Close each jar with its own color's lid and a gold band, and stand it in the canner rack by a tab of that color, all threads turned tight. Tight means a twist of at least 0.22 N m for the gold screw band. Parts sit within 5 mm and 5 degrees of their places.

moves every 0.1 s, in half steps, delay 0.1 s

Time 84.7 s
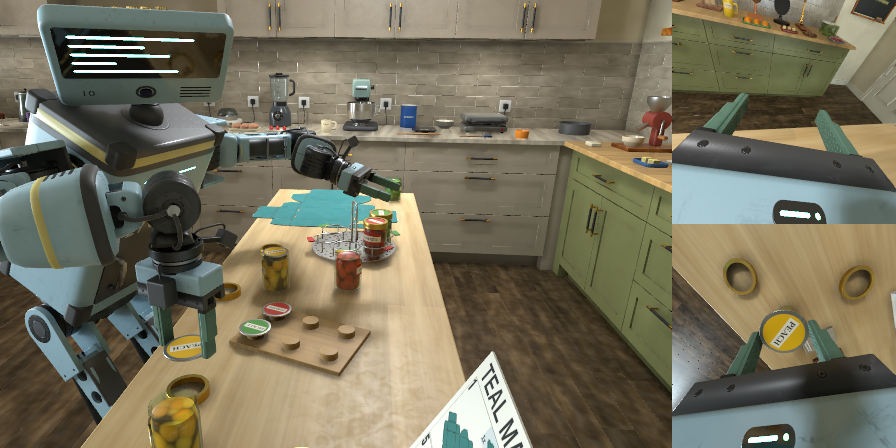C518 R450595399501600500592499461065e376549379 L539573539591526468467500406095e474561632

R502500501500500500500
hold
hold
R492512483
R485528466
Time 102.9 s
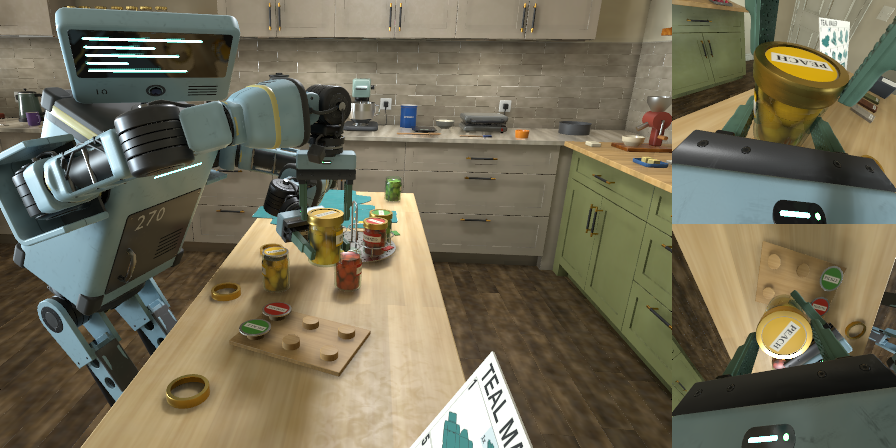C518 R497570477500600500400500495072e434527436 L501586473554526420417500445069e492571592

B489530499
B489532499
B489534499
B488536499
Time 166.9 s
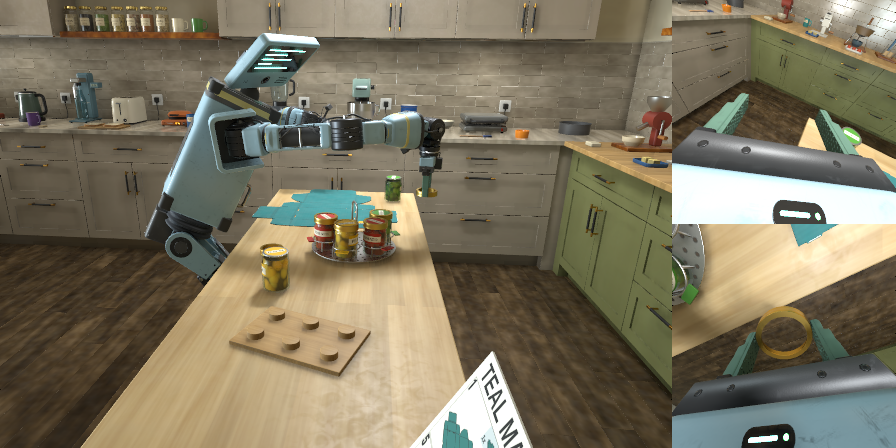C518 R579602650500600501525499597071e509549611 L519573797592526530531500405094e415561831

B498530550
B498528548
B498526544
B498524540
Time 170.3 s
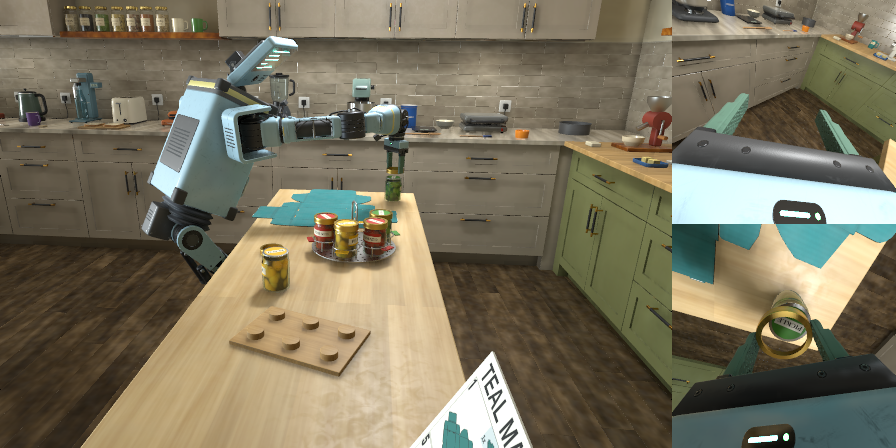C518 R563603738500600501454499589071e515550677 L465573855578526557559500419094e351561855

R498508508
hold
hold
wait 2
R500510500e500498500
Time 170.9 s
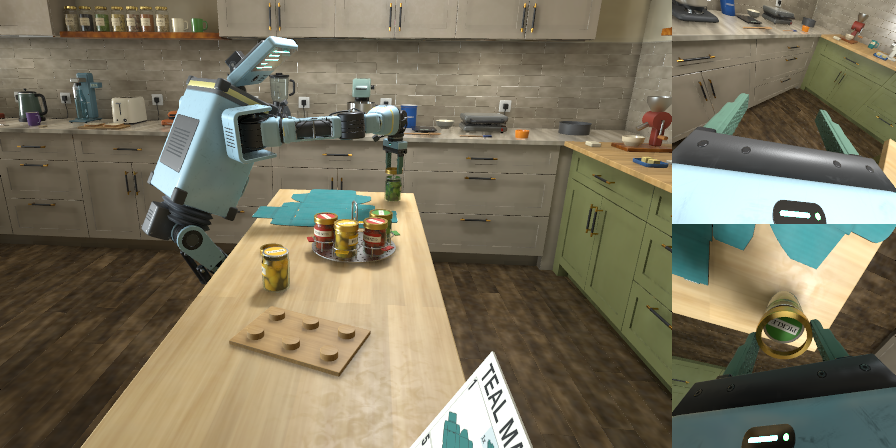C518 R562604740500600501454499589071e515551679 L465573855578526557559500419094e352561855

R500520500
R500522500
R500518500
R501514498
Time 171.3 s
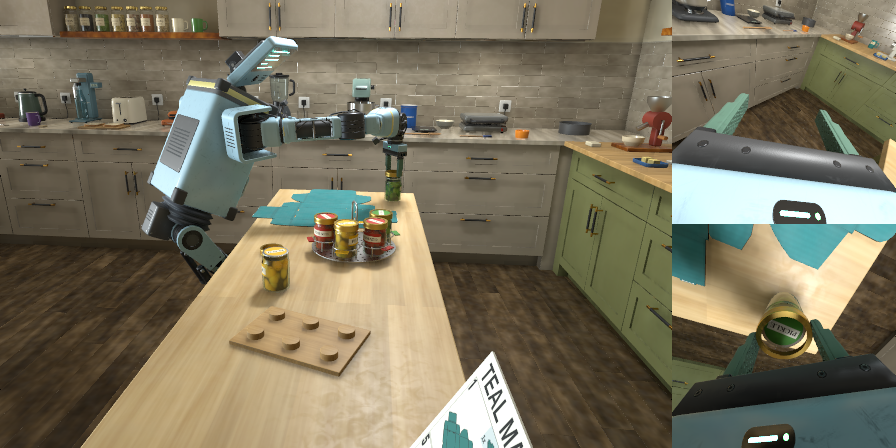C518 R562608740500600501454499589071e515551679 L465573855578526557559500419094e352561855

R500512500
hold
hold
hold
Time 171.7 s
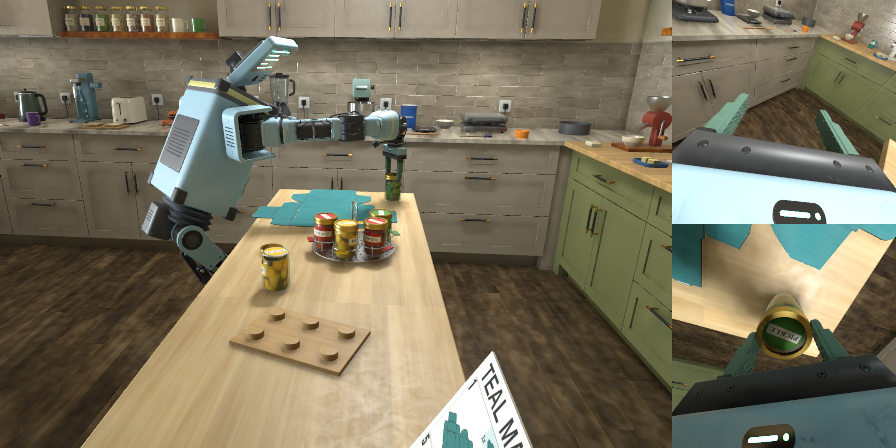C518 R562610740500600501454499589071e515553679 L465573855578526557559500419094e351561855

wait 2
R500506500
R500512500500504500500
R500508500500526500500
R500504500500552500500
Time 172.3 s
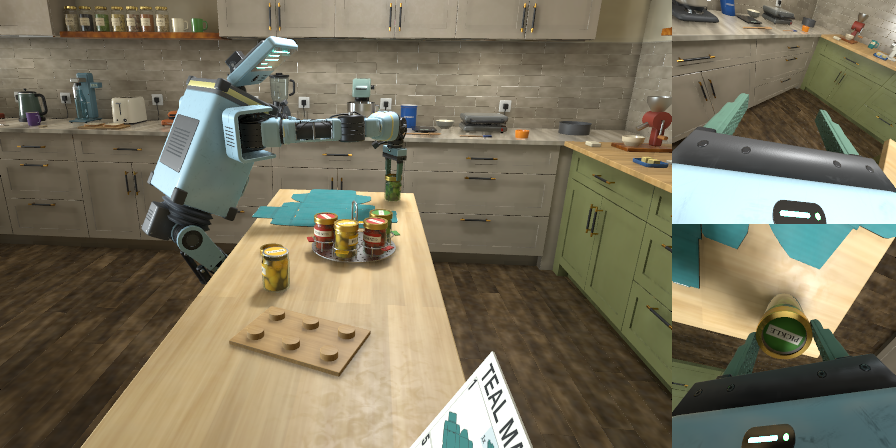C518 R562611740500600501457499590071e515553679 L465573855578526557559500419094e351561855

R500504500500578500500e500498500
R500504500499600502500
R500504500499608502500e499494504
R500504500500610500500
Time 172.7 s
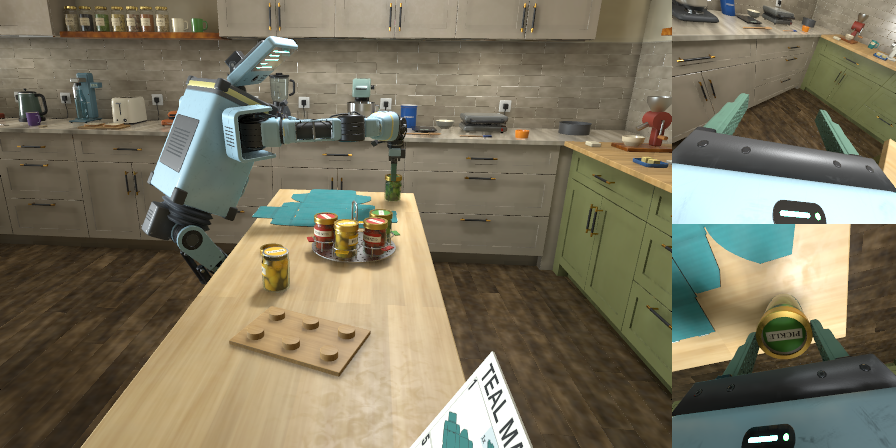C518 R562611740500600501520499598071e515553679 L465573855578526557559500419094e351561855

R500504500500610500500
R500504500500610500500e499496502
R500504500500610500500
R501504498502610501500
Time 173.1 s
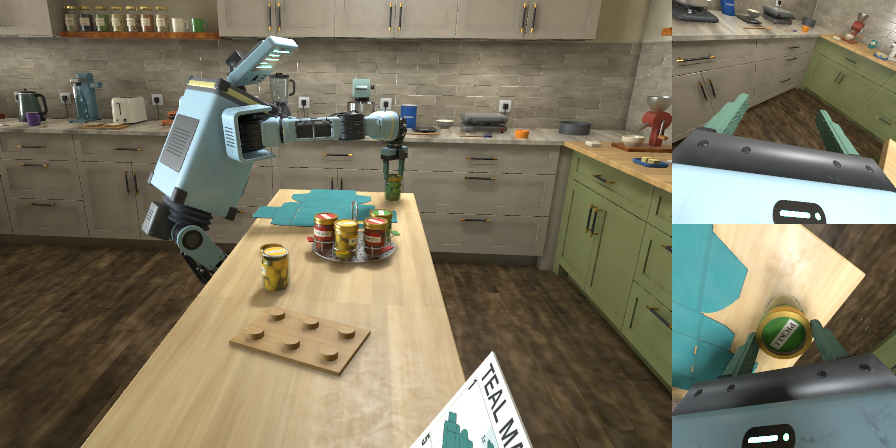C518 R562611740501600501586499551071e515552680 L465573855578526557559500419094e351561855

R502504499502610501500
R502504501499610502500e498498506
R500504500499610502500
R500504500502610501500e501494498
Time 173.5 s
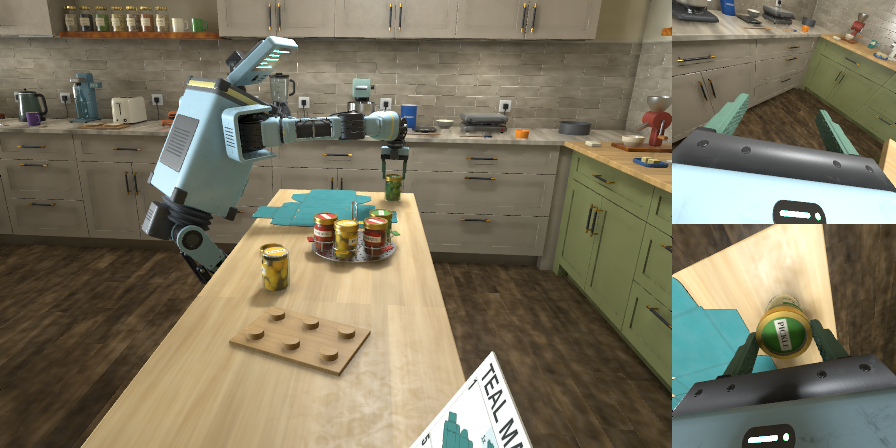C518 R563612740500600500596500471071e514552680 L465573855578526557559500419094e351561855

R500504500502610501500
R499504498500610500500
R498504499500610500500e500496500
R498504499502610501500
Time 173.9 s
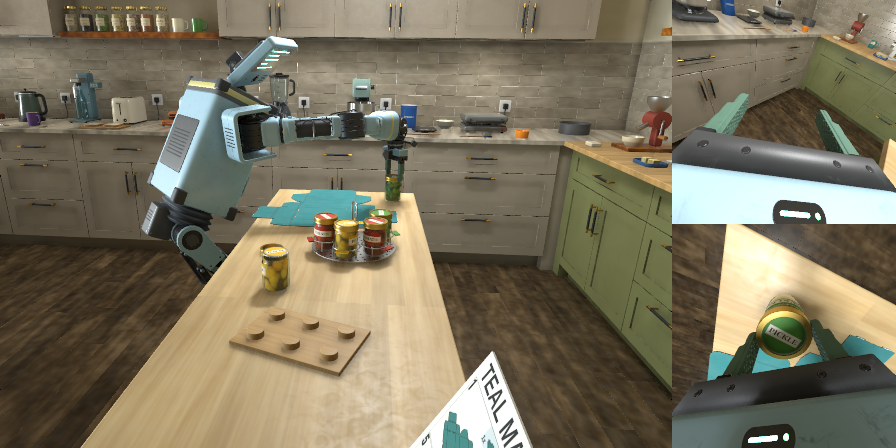C518 R563612740501600501542500409071e514551680 L465573855578526557559500419094e352561855

R498504499502610501500
R498504499502610501500e501496498
R498504499502610501500
R498504499500610500500
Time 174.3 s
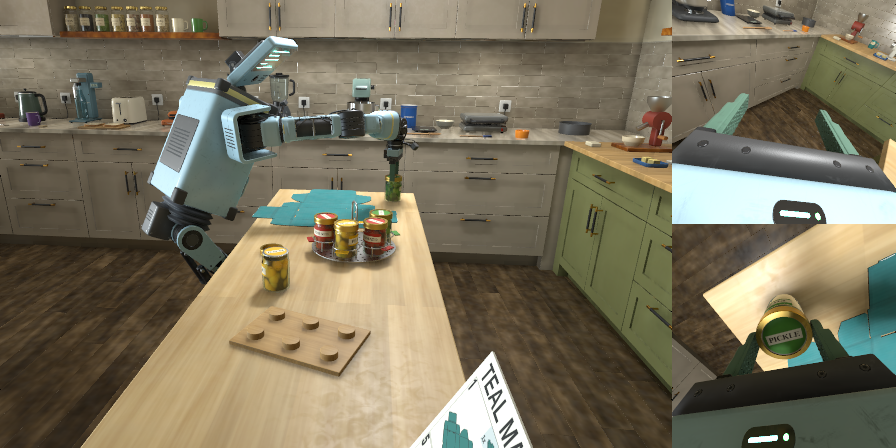C518 R563612740501600501461501408071e514550680 L465573855578526557559500419094e351561855

R498504499502608501500e501492502
R498504501502608501500
R498504501500610500500
R499504502500606500500
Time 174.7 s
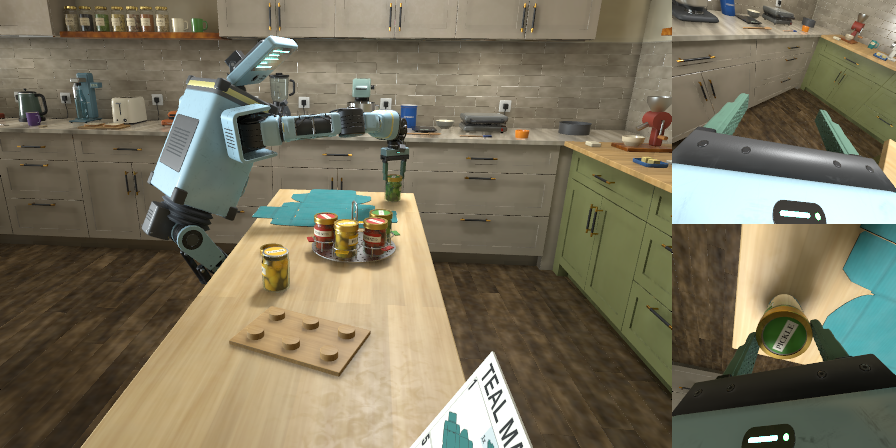C518 R562612739501600500406501467071e514548680 L465573855578526557559500419094e351561855

R499504502502580501500
R499500502502548501500e500494500
R499478502501510498500
R498452501501476498500
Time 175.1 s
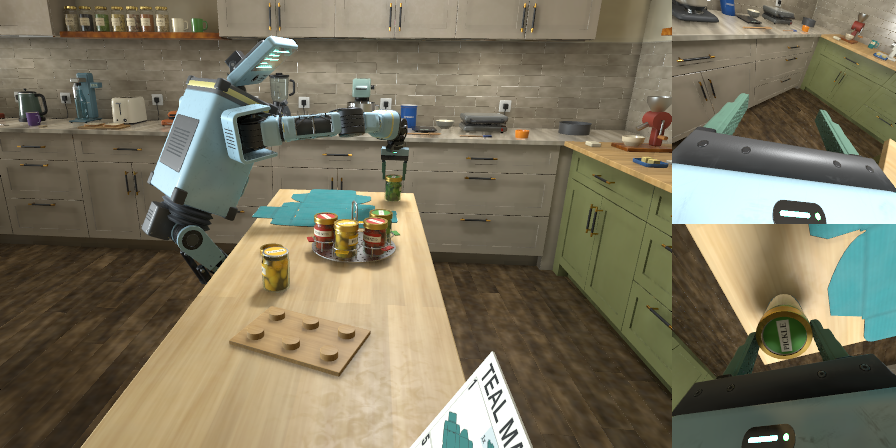C518 R562612739500600500401500517071e514548680 L465573855578526557559500419094e351561855

R497426503500440500500
R493420504500414500500
R489420509500404500500e495466503
R486424513500402500500e492466506
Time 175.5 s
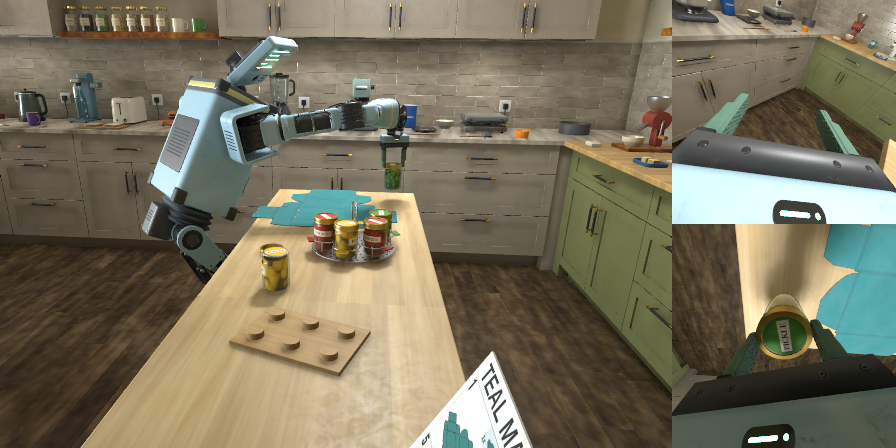C518 R561597740500600501406501467071e514543680 L465573855578526557559500419094e351561855

R478428517500402500500e492470506
R473430519500402500500e490470505
R466436523500400500500e491474508
R459444527500402500500e493478510
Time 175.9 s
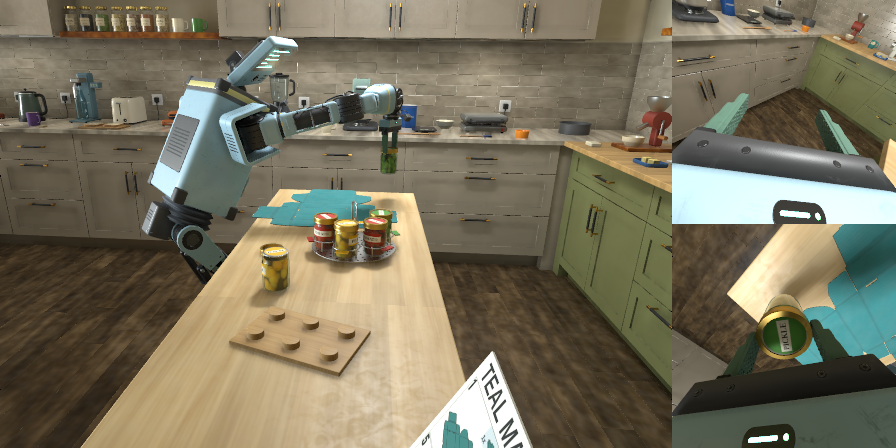C518 R557583743500600501445501416071e512536681 L465573855578526557559500419094e351561855

R451452533500402500500e492478512
R446460536500400500500e492482512 L501500496
R443466537500400500500e493484517 L509504471500506500500
R441478539500402500500e493488517 L518512439500514500500
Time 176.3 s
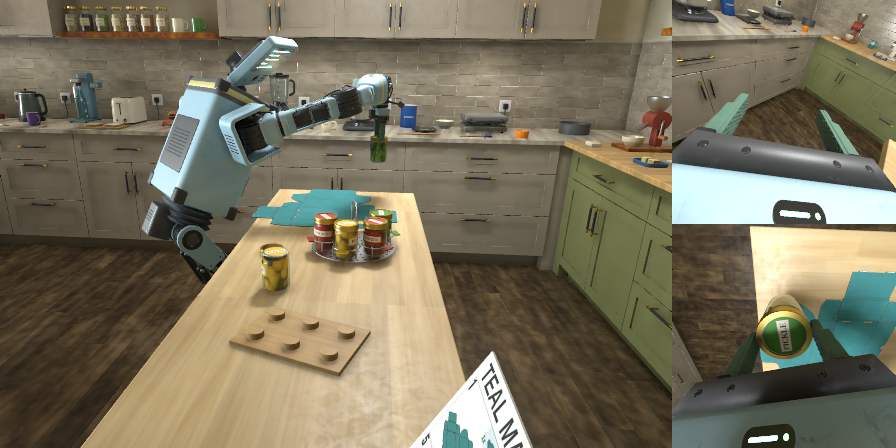C518 R545572751500600501527501404071e510531683 L465573854578526557559500419094e352561855

R438486540500402500500 L529514410500522500500
R438492542500402500500 L535518389500528500500
R438496542500402500500 L538520380500532500500
R438498542500402500500e493498525 L538522378500532500500
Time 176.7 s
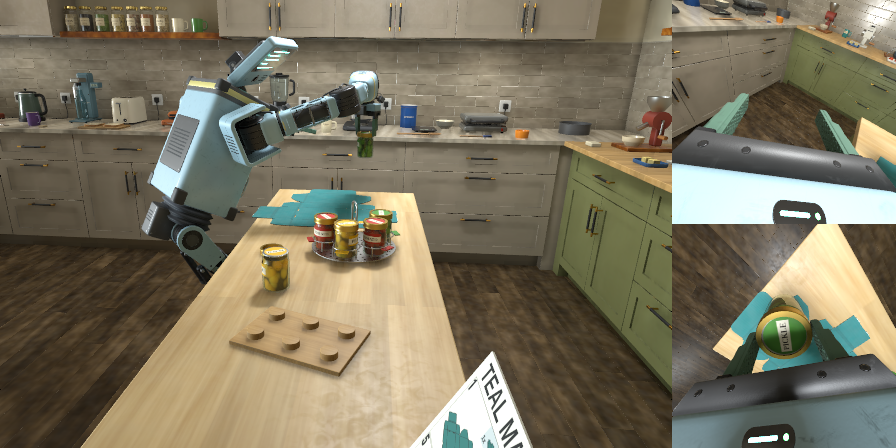C518 R531569760500600501586500449071e509530687 L472576833587526542543500410094e360564855

R436498541500402500500e491494531 L536520377500532500500
R436496541500402500500e490500533 L537520375500532500500
R436498541500402500500e490504535 L536520377500532500500e574514482
R438498540500402500500e489504538 L536520379500532500500
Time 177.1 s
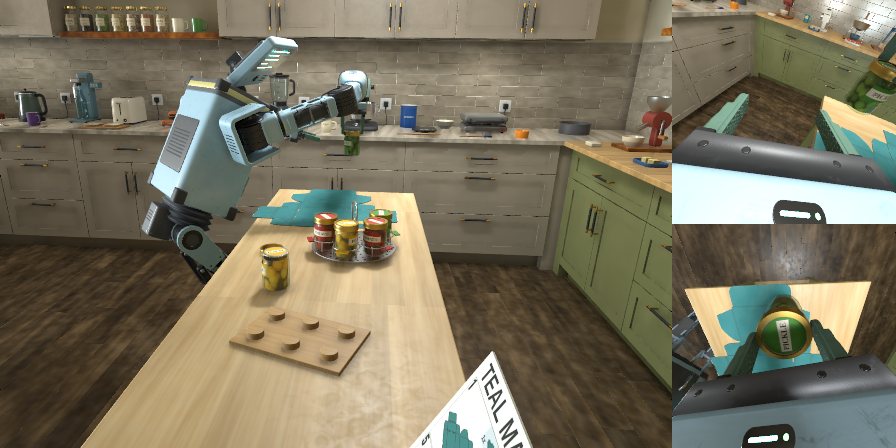C518 R517570769500600501598500521071e507531694 L481581806595526520521500402094e375569853

R443498537500410500500e487502536 L538518384500528500500
R451500533500422500500e488504534 L544520394500522500500
R464496525501446498500e490502526 L553510426500514500500
R475498515500468500500e493502517 L559506461
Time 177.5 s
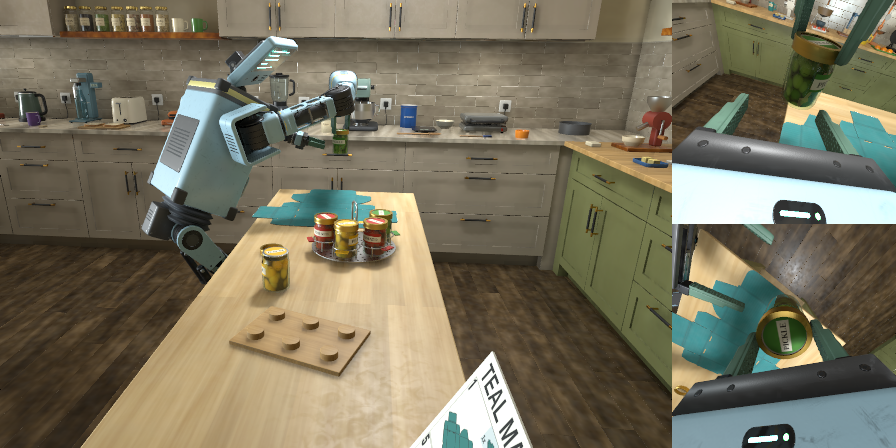C518 R506569777500600501570500572071e505531701 L489585784597526503503500400094e393572847

R488498507500486500500e496498505 L567502486
R495498503500496500500e498496501 L568502497
R500496500 L554500499
L538500499
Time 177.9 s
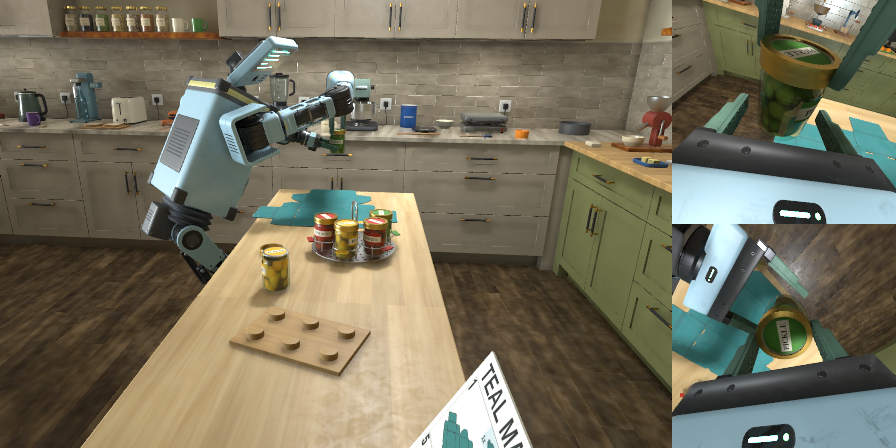C518 R503570779500600501558500581071e504531703 L505586779596526501501500400094e404572841

L518496501
L504498501
hold
hold
hold
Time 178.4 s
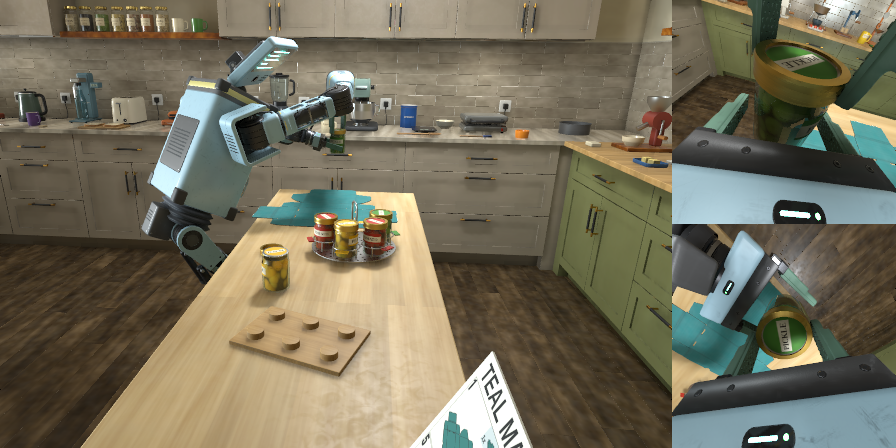C518 R503569779500600501558500581071e504531704 L508585779597526501501500400094e407572839

hold
hold
L498500501
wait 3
L500500500500500500470
hold
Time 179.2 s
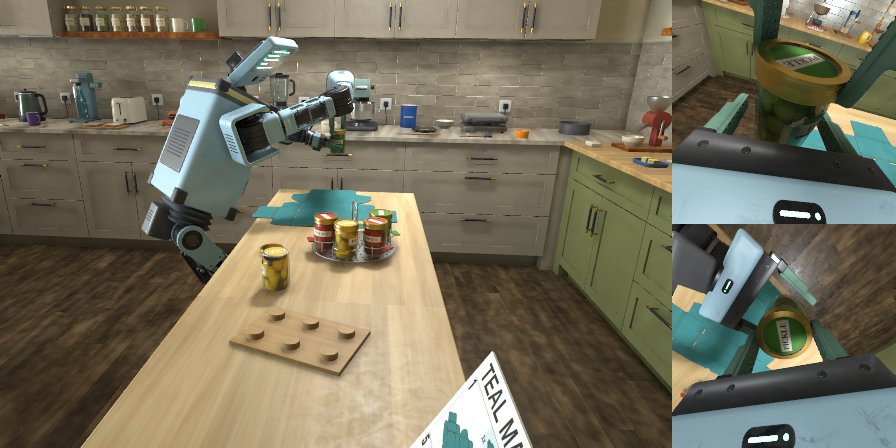C518 R503569779500600501559500581071e504531704 L508586779597526501501500400094e406572839

hold
hold
hold
hold
R500498500500512500500
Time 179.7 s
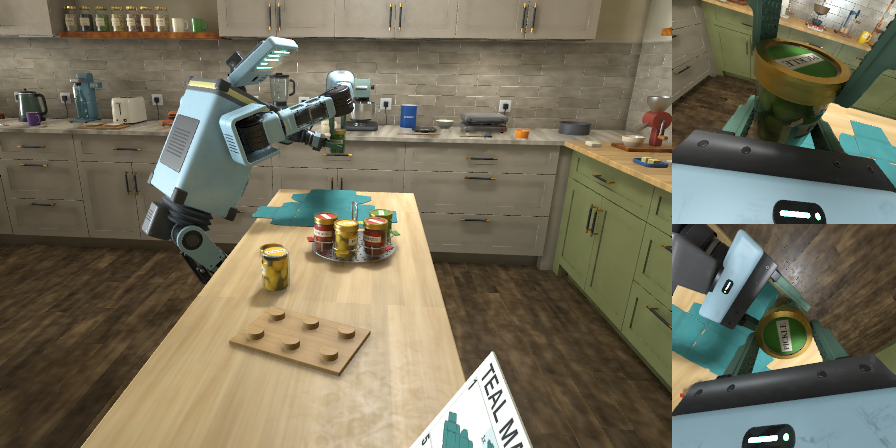C518 R503569779500600501558499581071e504531703 L508586779597526501501500400069e406572839

R500498500500536500500
R500498500500562500500
R500498500500584500500e497488497
R501498498500598500500
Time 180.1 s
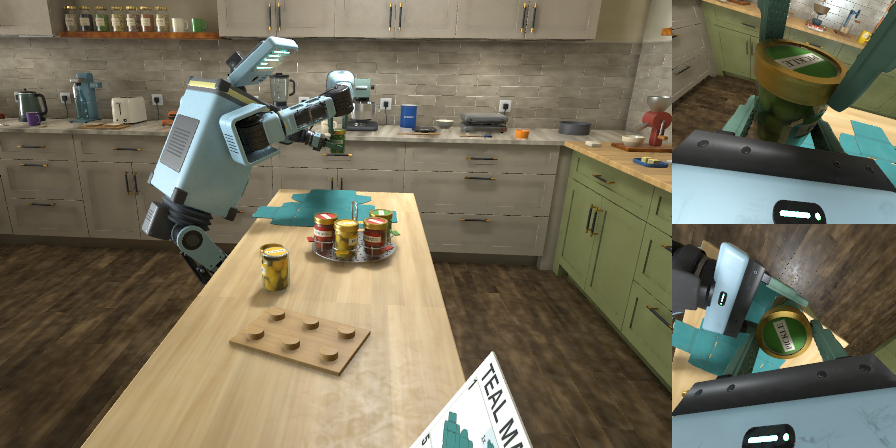C518 R503570779500600501578499563071e504531703 L508586779596526501501500400069e406572839

R501498498500602500500
R501500498500604500500e496486499
R500498500500604500500
R500498500500604500500e494484498
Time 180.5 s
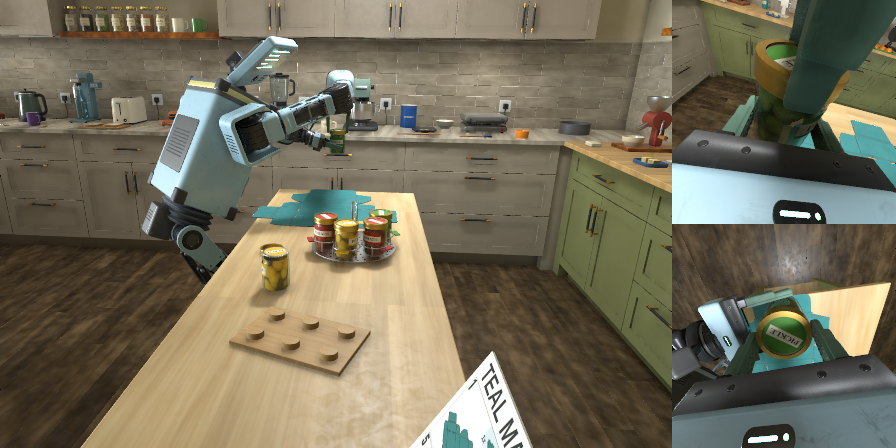C518 R503570779500600501600500492071e503529703 L508586779597526501500501400069e406572839

R501500498500604500500
R501498498500602500500e495486496
R501498498500602500500
R501498498500604500500e494486498
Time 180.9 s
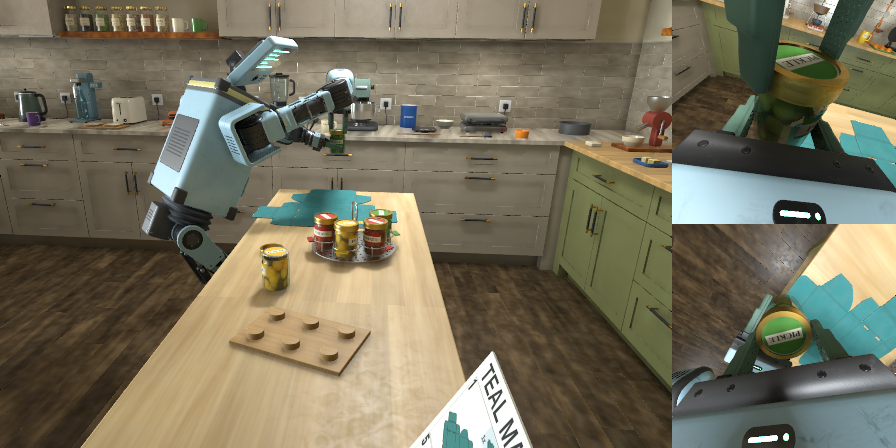C518 R504570779500600501565500424071e502526702 L508586779597526501500501400069e406572839

R501498498500604500500
R501498498500588500500e493484494
R501498498500560500500
R501498498500534500500
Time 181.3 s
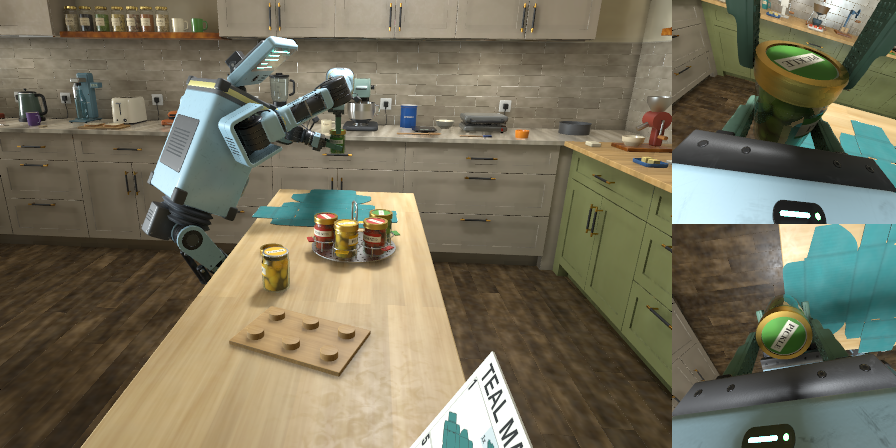C518 R504570779500600501497501400071e501523702 L508586779596526501501501400069e406572839

R500498500500516500500
hold
hold
hold
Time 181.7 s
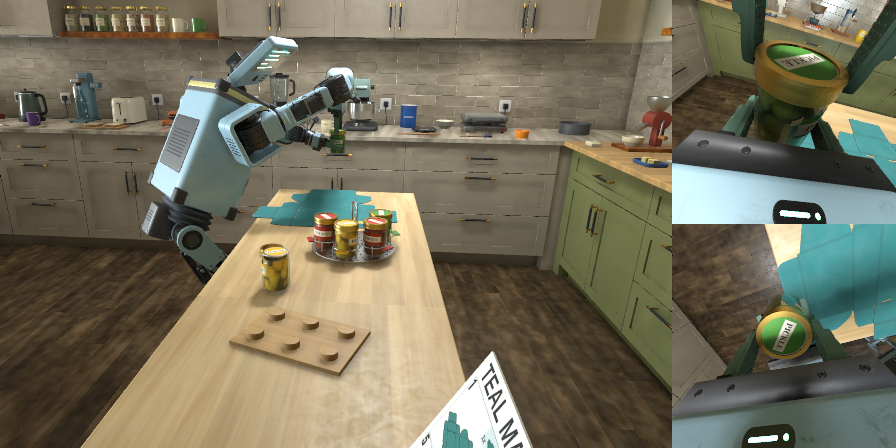C518 R504570779500600501484501401071e500522702 L508586779596526499498500400069e406572839

hold
B500499498
B500498491
B501496481
B501493471
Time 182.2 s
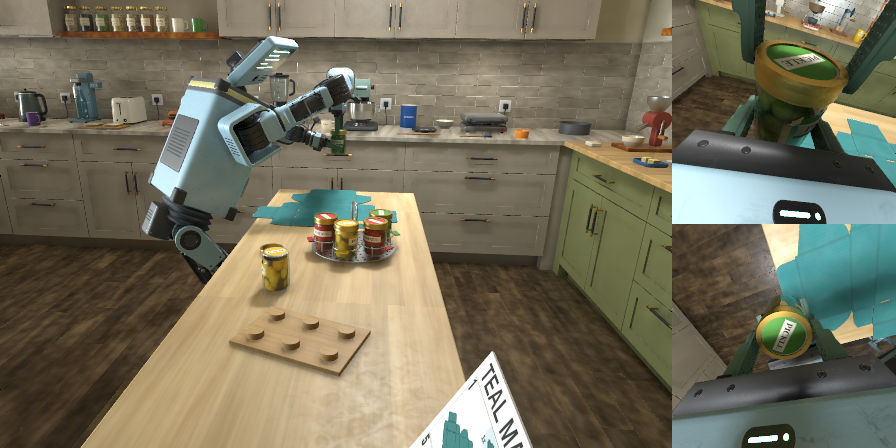C518 R505570776500600501482501402071e501522700 L509586777596526497497500400069e407572839

B501490462
B501488453
B501487445
B502485439
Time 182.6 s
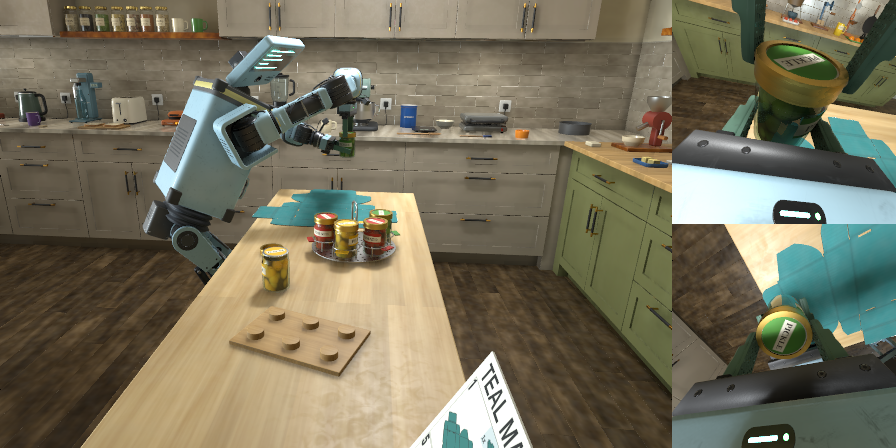C518 R514570760500600501472501404071e501522684 L518586760596526487486500401069e424572832

B502484433
B501483428
B501482424
B502481421
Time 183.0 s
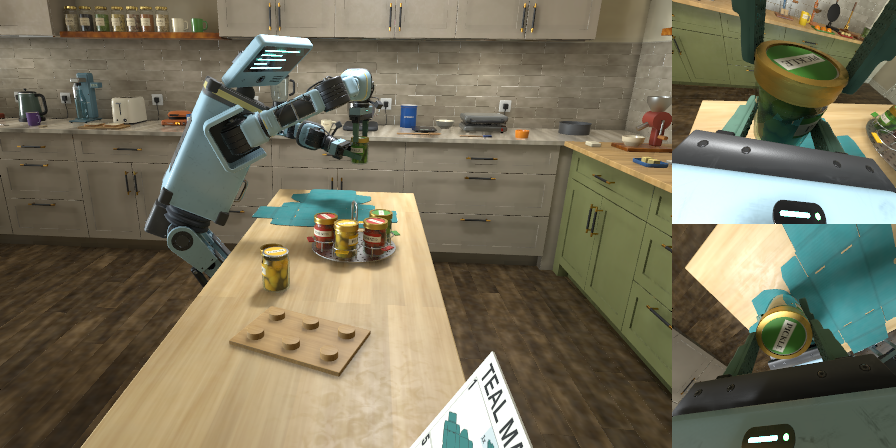C518 R527570722500600501450501413071e498522655 L531586721590526465464500407069e452572816

R498498499 B502481421
R500498500500506500500 B501480421
B501481422
B502482425
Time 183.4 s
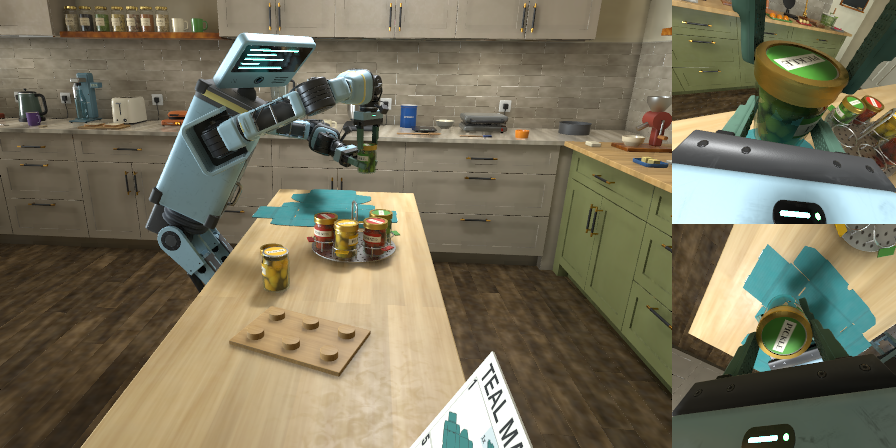C518 R530570680500600500430501428071e486522622 L534586678579526444442500418069e481572789

R498498501 B502483429
B501484434
R499498502500506500500 B501485440
B501487448
